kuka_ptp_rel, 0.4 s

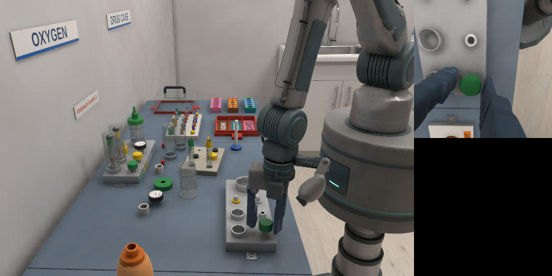R joints -26 39 123 -1 18 -30, 429 190 59, 0 -1 -100, -84 54 0, 40. Torso joints 238. Base. Camera 722 763 549, -22 -89 -40, -97 24 -2

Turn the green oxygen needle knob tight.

PTP_REL {A1 1.88, A2 -0.45, A3 1.31, A4 0.19, A5 -1.05, A6 -51.58}
